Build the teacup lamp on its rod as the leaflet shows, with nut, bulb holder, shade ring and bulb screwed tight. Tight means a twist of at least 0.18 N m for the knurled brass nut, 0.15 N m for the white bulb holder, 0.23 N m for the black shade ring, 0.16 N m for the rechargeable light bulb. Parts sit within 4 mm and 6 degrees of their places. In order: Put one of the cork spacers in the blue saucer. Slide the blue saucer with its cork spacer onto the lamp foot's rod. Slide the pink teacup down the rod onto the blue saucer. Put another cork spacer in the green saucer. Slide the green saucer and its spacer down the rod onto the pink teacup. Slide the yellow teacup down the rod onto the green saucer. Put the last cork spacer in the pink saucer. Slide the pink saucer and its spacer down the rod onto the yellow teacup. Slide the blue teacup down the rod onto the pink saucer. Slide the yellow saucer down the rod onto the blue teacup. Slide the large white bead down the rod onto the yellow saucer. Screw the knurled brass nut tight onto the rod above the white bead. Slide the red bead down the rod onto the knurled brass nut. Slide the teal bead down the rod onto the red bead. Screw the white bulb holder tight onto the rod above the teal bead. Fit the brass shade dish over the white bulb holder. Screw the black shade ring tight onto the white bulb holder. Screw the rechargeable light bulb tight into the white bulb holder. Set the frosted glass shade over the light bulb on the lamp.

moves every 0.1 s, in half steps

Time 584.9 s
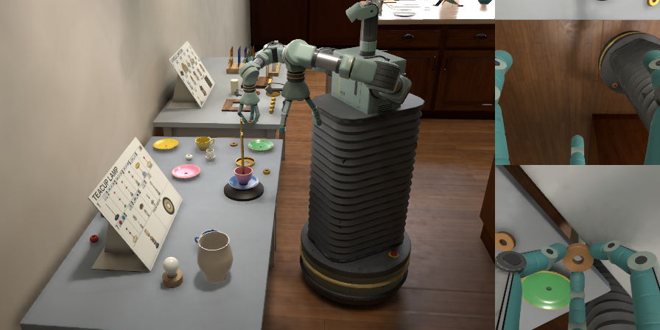C528 R492722783500600501596500527031t500477646i521512646m479512646e524656848 L532660629500600500460500591142t500582647i571459647m429459647e599615610

R542522383
R544522382
R542522391
R535520402498502498500
R528518420
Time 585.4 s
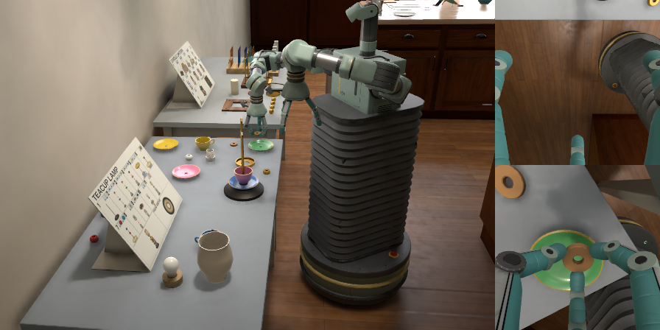C528 R500728760500600500597500526031t500477646i521512646m479512646e511661830 L532661629500600500460500591142t500582647i571459647m429459647e599615610

R523518437
R518520454
R514522467
R509516480e491510475
R506508491e494498487
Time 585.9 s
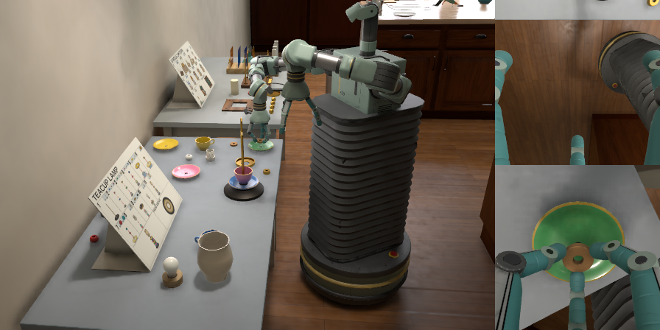C528 R503732751500600500597500526031t500477646i521512646m479512646e507666821 L532660629500600500460500591142t500582647i571459647m429459647e599615610

Re497496492
hold
hold
Rt500509496
hold
R500498502
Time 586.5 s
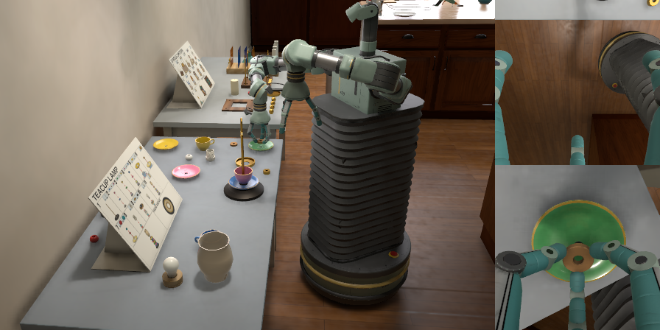C528 R504732751500600500597500526030t500478646i521512646m479512646e507665821 L532660629500600500460500591142t500582647i571459647m429459647e599615610

hold
R500498502
R500498502
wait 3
R502510500
R502522502
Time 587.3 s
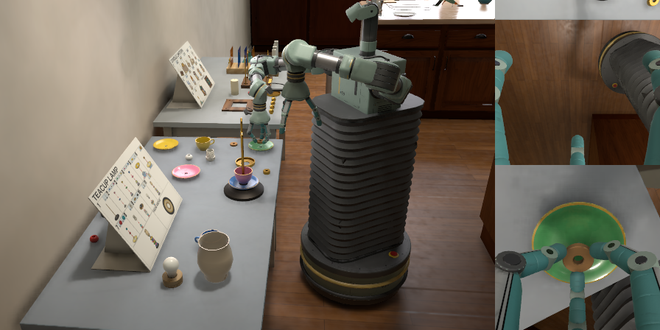C528 R503733751500600500597500526030t500478646i521512646m479512646e507665821 L532660629500600500460500591142t500582647i571459647m429459647e599615610

R502528502
R500524502
R500516500500500502500
R500510500
hold
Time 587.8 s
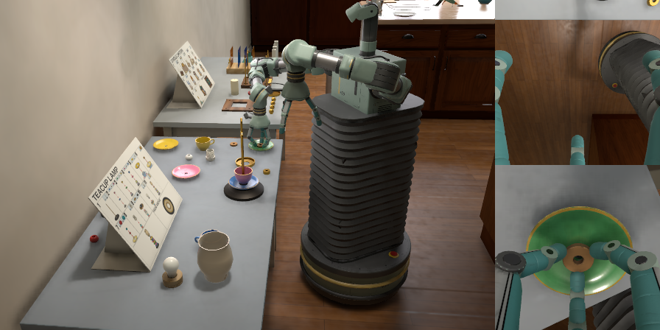C528 R503738751500600500597500526030t500478646i521512646m479512646e507668821 L532661629500600500460500591142t500582647i571459647m429459647e599615610

R502502502t500506497i493494496m507496497
Rt500502499i497498499m503499499
Rt500499500i501500500m499500500
Rt500498500i502501500m498501500
Rt500497500i503502500m497502500
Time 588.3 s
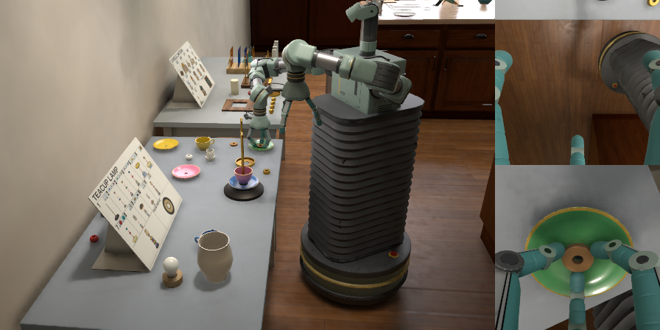C528 R503738751500600500597500526034t500475646i522512646m478512646e507668821 L532660629500600500460500591142t500582647i571459647m429459647e599615610

Rt500496500i504503500m496502500
Rt500495500i505503500m496503500
Rt500496500i505503500m496503500
Ri504503500m496502500
Rm498501500
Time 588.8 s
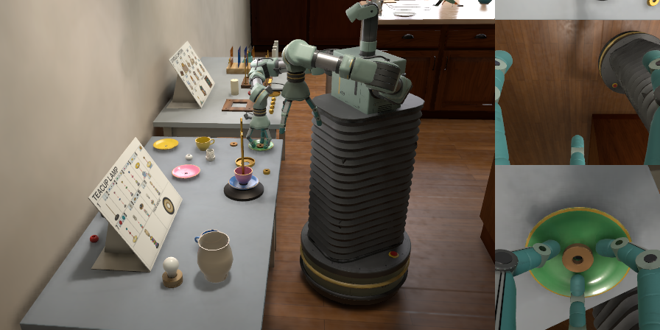C528 R503738751500600500597500526047t500470646i528516646m473516646e507668821 L532661629500600500460500591142t500582647i571459647m429459647e599615610

hold
Ri501501501
hold
Ri500500501
Rm501500500
hold
R502500500
R502488500i500499500
R502464500
R489446498500500498500t500490500i507504500m492504500
R472442493t500482501i514508500m485508501
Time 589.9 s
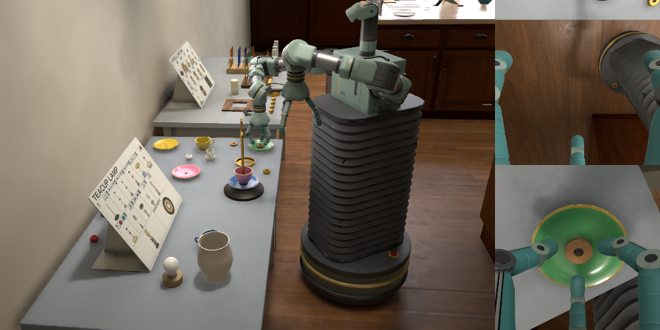C528 R502733751500600500597500526054t500465646i531518647m470517646e507666821 L532661629500600500460500591142t500582647i571459647m429459647e599615610

R457460487501500496500t500475500i520512499m479512500
R453482486t500474500i523514500m476514500
R461498489t500476500i524514500m475514500
R477502494t500474500i521512501m475514500
R492500499500500500500i517509499
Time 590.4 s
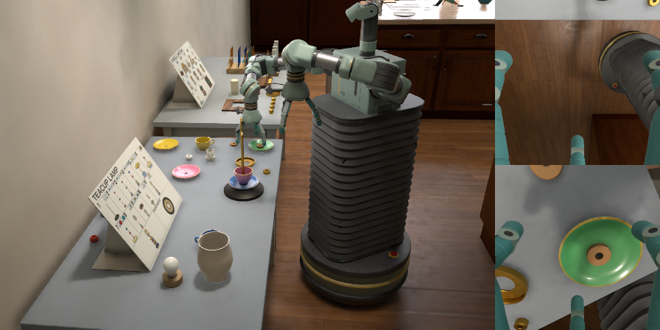C528 R494730749502600501597498526136t500424647i565537648m433538647e505663817 L532661629500600500460500591142t500582647i571459647m429459647e599615610

Rt500491500m492505499
Rt500496499
R502498500t500499500
R502502500i500501500
R502516500
